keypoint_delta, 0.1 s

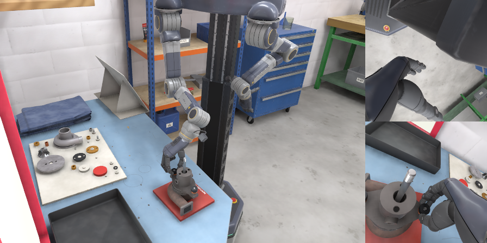R -10 772 932, 5 99 -14, -93 -1 -36, 16, tips 12 30 124, 24 60 125, 6 63 126, -10 43 56, -22 41 51. L 397 680 1440, 73 14 67, 27 -96 -10, 96, tips 15 12 123, 21 -106 124, 4 -106 125, -13 -107 122, -28 -104 102. Base. Camera 869, 2 50 86, 100 -3 0

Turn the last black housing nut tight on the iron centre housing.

R500500500486499496513499506t506525491i498489496m500485493r500500500l500500500 L500500500 B500500500
